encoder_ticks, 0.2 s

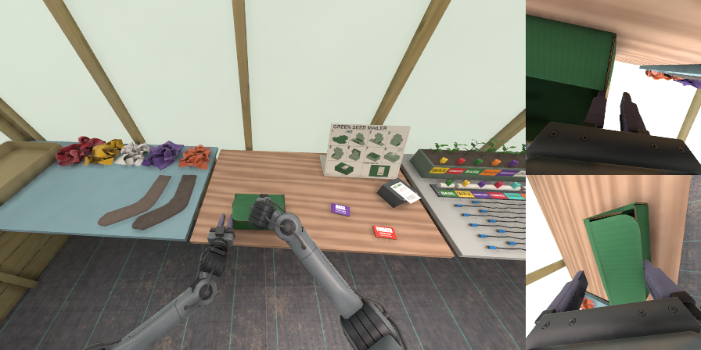R joints 39 1 -42 81 -29 -82 -20, 630 24 169, 58 1 -82, -82 -1 -58, 92. L joints 16 28 -54 86 38 -20 34, 628 183 91, 98 -2 -19, 2 100 -1, 26. Torso joints 448. Base. Camera 240 5 801, 68 4 -74, 6 -100 0
2494,2061,1575,2972,1720,1116,1815,92,2235,2364,1437,3032,2481,1816,2435,26,448,0,0,2048

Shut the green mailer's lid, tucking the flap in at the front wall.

2495,2057,1581,2972,1718,1110,1814,92,2233,2366,1435,3031,2476,1807,2432,26,447,0,0,2048
